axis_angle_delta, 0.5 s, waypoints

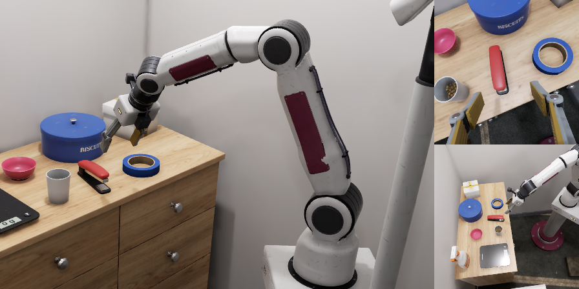R 526 -340 164, 29 -43 -86, -84 -54 0, 80. Camera 464 1303 921, -11 -90 -41, -99 8 9

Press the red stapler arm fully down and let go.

position: -1.6 1.1 1.2; rotation: 0.51 0.84 -0.19 0.5
